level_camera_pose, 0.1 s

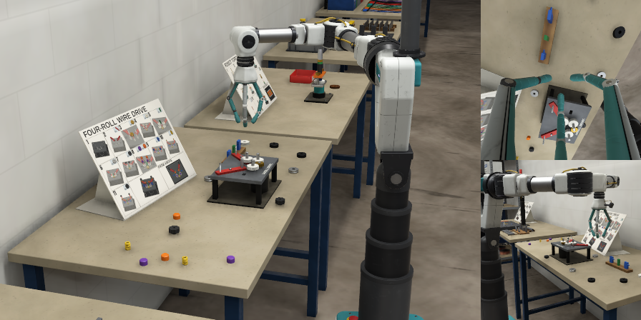R 14 749 2399, 0 100 0, 84 0 -54, 45, tips 0 -29 199, 25 15 200, -25 14 199. Base. Camera 927, 0 35 94, 100 1 0
R503687850500600500584500446045t500500500i500500500m500500500 B500500500

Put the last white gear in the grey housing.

R503692865500600501579500438045
